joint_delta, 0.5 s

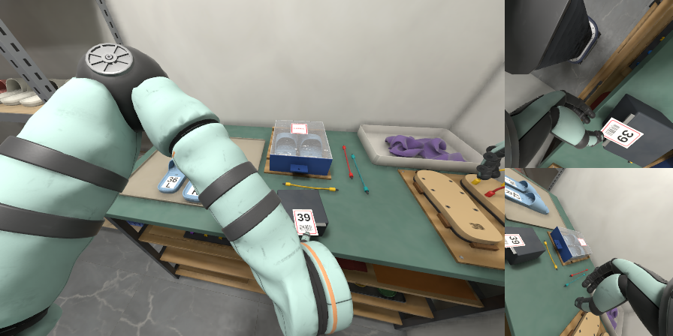R joints 128 114 -84 134 120 -78 51, 418 -290 1115, 15 -4 -99, 92 36 13, 19, tips 12 24 105, 17 55 105, 3 55 106. L joints 129 27 -96 133 87 -79 -17, 367 -54 936, 90 -18 -39, 42 18 89, 24, tips 13 -21 105, 18 -57 105, 3 -58 105. Torso joints 178. Base. Head 11 30. Camera 192 15 1301, 73 17 -67, 19 -98 -4

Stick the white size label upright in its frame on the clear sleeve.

R491534500498509510533499t500500500i500501500m500500500 L489488485495492503426500t500500500i500500500m500500500 B500500500
